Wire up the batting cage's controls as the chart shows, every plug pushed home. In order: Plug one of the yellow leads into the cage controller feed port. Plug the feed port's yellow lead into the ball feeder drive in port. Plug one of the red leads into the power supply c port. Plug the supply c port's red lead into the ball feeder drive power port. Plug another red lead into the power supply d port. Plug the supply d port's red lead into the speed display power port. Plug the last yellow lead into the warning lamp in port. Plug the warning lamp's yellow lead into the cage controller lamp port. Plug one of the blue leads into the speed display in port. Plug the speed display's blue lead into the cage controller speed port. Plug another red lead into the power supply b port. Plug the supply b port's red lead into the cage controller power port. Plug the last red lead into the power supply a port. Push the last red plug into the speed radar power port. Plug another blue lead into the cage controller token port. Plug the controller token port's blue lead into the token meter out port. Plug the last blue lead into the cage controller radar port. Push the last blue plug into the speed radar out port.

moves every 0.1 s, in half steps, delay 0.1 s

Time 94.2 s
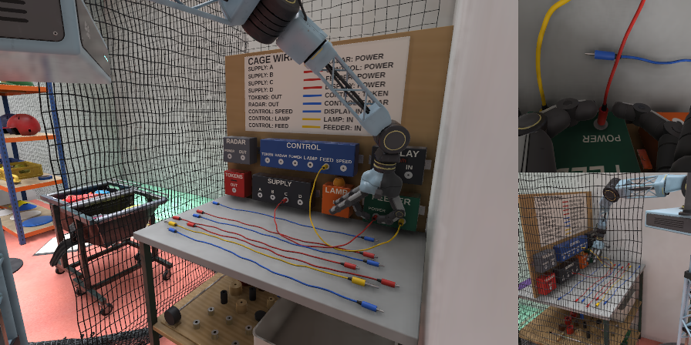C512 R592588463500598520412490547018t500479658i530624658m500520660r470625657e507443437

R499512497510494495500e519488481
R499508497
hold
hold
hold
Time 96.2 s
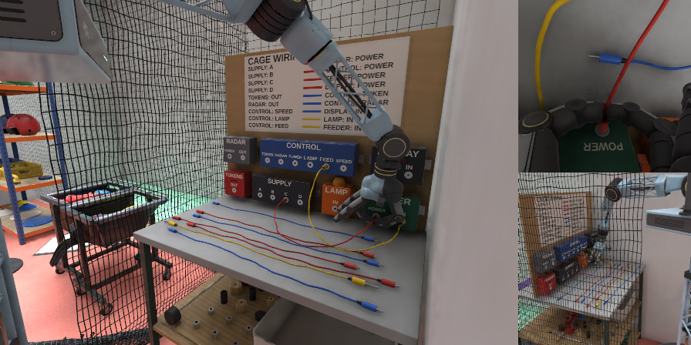C512 R593591463501597525410490543000t500490653i530611668m500506656r470612667e510442433

R505492525t500517491i500495503m500470479r500494504
R500492519i500495503r500493504
R498494512r500495503
R499496510
Ri500497501m500471477r500497501
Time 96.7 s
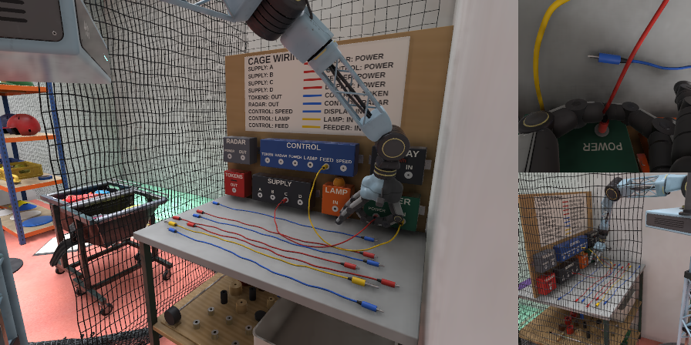C512 R592591463502597526410490543000t500490654i530603673m500505657r470602674e510442433

Rt500518489m500471477r500498501
R501494511i500497501r500498501
R503494511i500496502r500497501
R507494513i500495502r500498501
R510494516r500498501
R512494521i500497501r500498501
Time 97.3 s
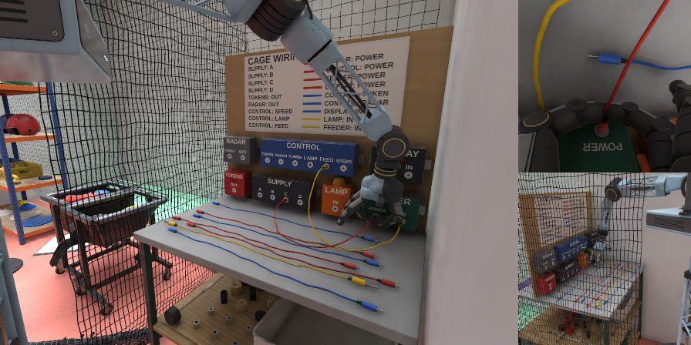C512 R593591463501597525410490543000t500490654i530597675m500505657r470597676e510442433

R513494525r500499500
Rr500499500
R509494524
R503494516
R499494510
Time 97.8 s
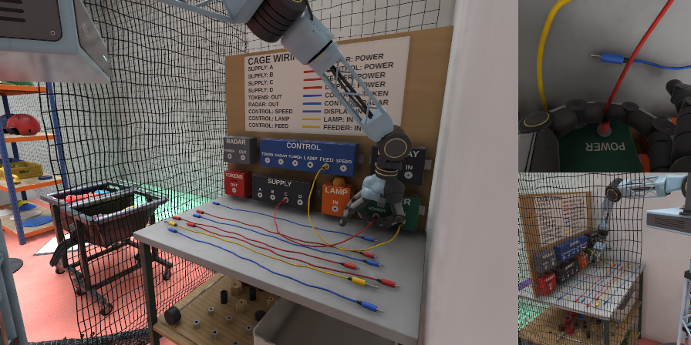C512 R593591463502597526410490543000t500490654i530594676m500505657r470595676e511442433

R499494510
R501494509
hold
hold
R504494514
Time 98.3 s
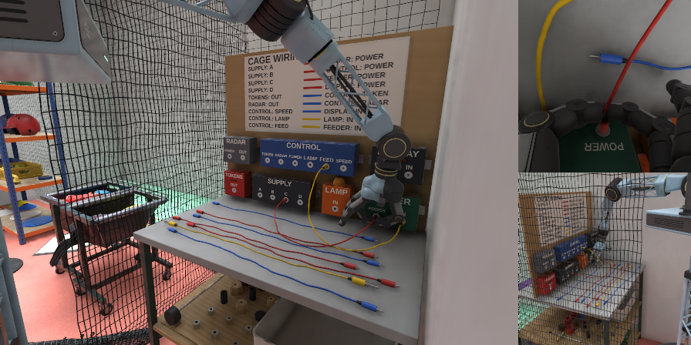C512 R593591463501597525410490543000t500490654i530594676m500505657r470595676e510442433

R507494519
R510494522
R513494525
R512494527
R509494524
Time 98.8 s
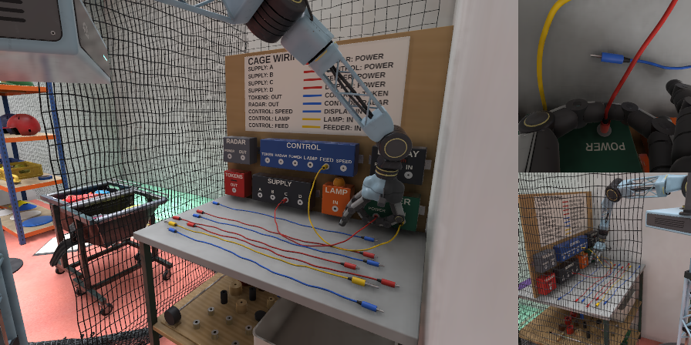C512 R594590464502597526410490543000t500490655i530594676m500504657r470595676e510443433

R497496503t500519488m500470476r500499500
R491496495m500470475
R491496495
Rm500469474
R501498498t500517489i500498501m500472478r500498501
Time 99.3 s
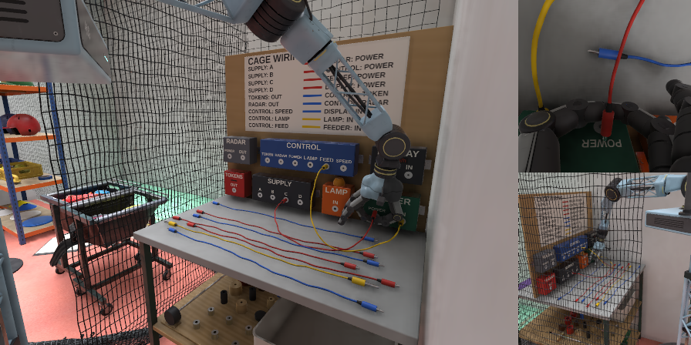C512 R593590464501597526410490542000t500490655i530594676m500505658r470595676e510442434

Rt500514492i500493503m500476483r500493503
Rt500512494m500480487
Rt500511494i500497501m500481487r500497501
Rt500510495i500501499m500484489r500501500
R503498499i500504498r500504499
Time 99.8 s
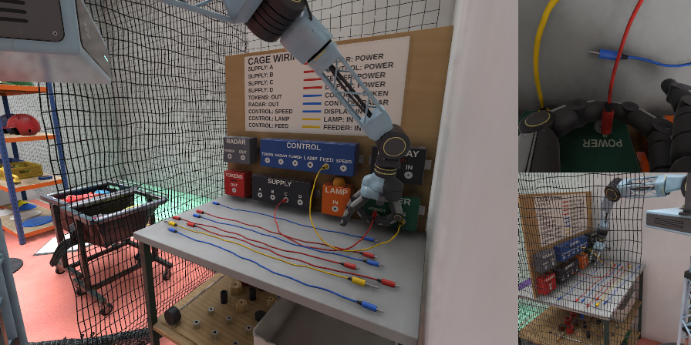C512 R593590464501597525410490543000t500490656i530589679m500506660r470589678e510442434

Rm500483489
Ri500503499r500503499
Ri500503499
Rr500501499
R498498499r500501499
R499496497503500497500
R497494497506500495500
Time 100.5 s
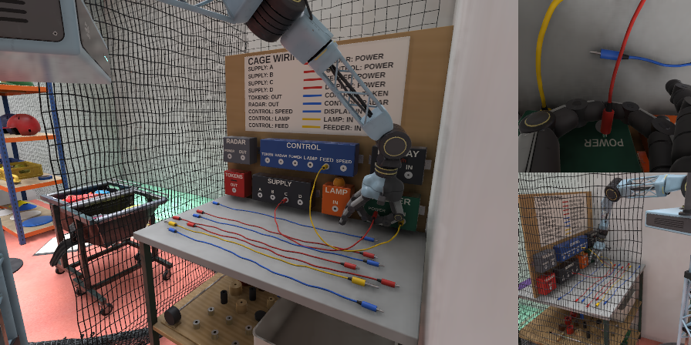C512 R593590464502597525410490543000t500490657i530594676m500506660r470594677e510441433

R497494495506502495500
R497496497503502497500
R497496497503500497500
R497494497504500495500
R497494495504500495500
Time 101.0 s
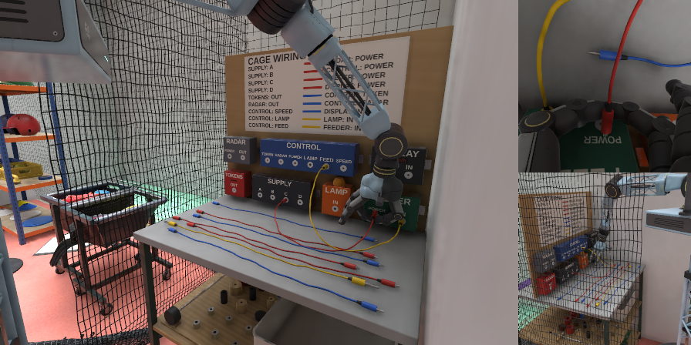C512 R593588463506595529410492543000t500490657i530594676m500506660r470594676e511436432

R497494495504500495500
R499494496506500495500
R499494497506500495500
R497494495504500495500
R495494496503500497500
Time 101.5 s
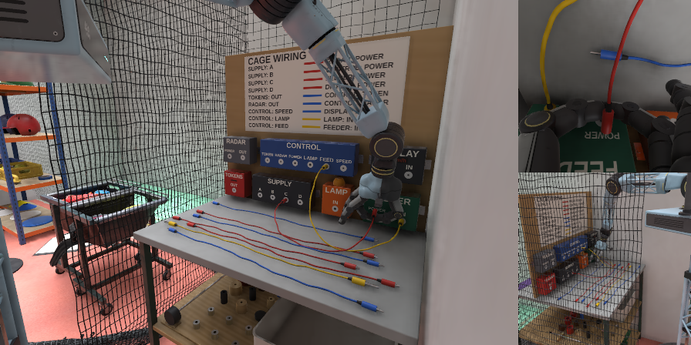C512 R593587462510594533410494543000t500490657i530594676m500506660r470594676e512433431

R497494497503500497500e511482485
R498492493503500497500e509478484
R495488490503500497500
R488486486t500511494m500481487
R485482487t500510495m500483489
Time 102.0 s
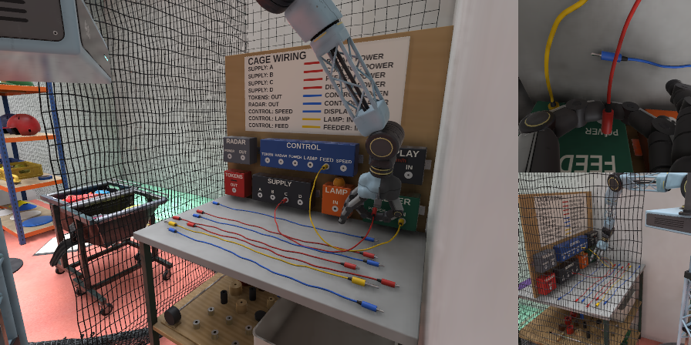C512 R591585460513593535410496543000t500490657i530594676m500506660r470594676e514426427

R486482483
R487484481
R489484482
R486482483
R490486486
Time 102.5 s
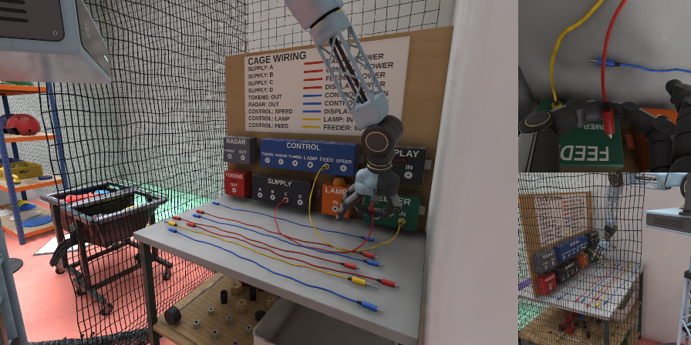C512 R588581456513593535410496543000t500490657i530594676m500506660r470594676e514419426

hold
hold
hold
hold
hold
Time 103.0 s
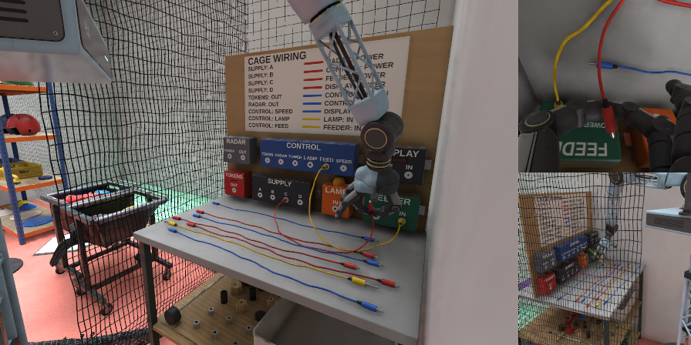C512 R587579455513593535410496543000t500490657i530594676m500506660r470594676e514418425

R497500501
hold
hold
hold
R490498480
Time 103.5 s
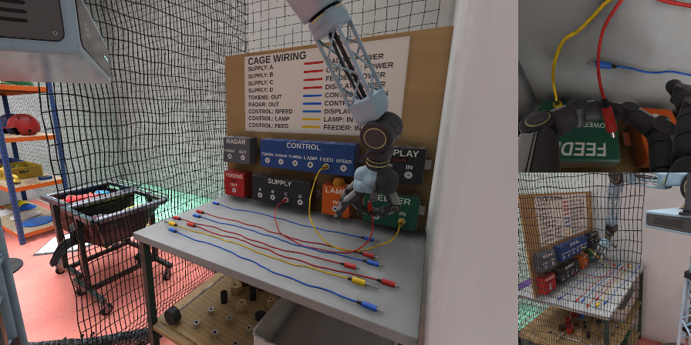C512 R586579455513593535410496543000t500490657i530594676m500506660r470594676e514418425

R478496462
R474494450
R473494452
R473496452502502501500
R470498455502506501500
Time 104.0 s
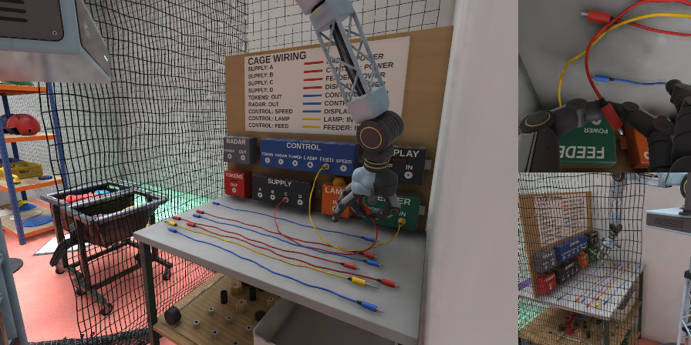C512 R582578446513593535410496543000t500490657i530594676m500506660r470594676e516413421

R475496461503510499500
R479498468503516499500
R481500473504518499500
R481500475505518497500t500511494m500481487
R481500473505520497500t500513492m500478484
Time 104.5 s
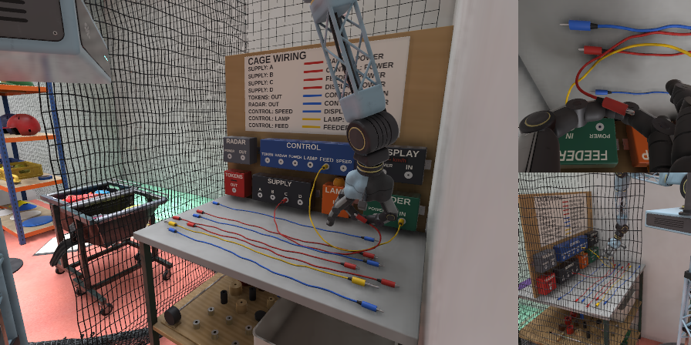C512 R576578437518592536415496552000t500490657i530594676m500506660r470594676e518408417

R481500475503520497500t500515490m500475481
R480502477503520499500t500517488m500472477
R478502476503518499500t500519487m500469474
R479502474503518499500t500521485m500467471
R481502475503520499500t500519486i500497501m500469473r500497501
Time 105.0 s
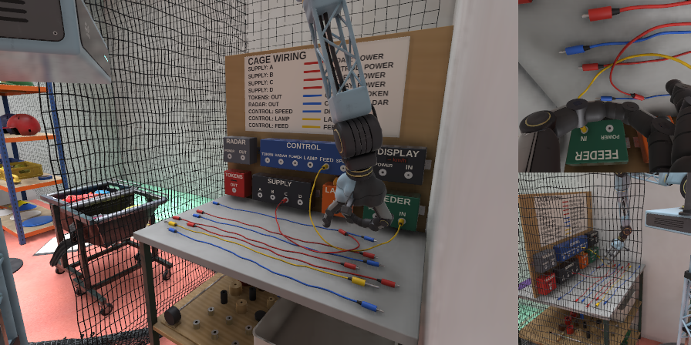C512 R571578430526590535425495566000t500490656i530594676m500506660r470594676e516407419

R479502479503520499500t500515489i500491503m500473478r500491503
R479502479501520498500t500511491i500491503m500478483r500491503
R480502477501520498500t500508494i500491503m500484488r500491503
R477502478500520500500t500504496i500492503m500489492r500492503
R479504481500518500500t500500499i500492502m500495496r500492502
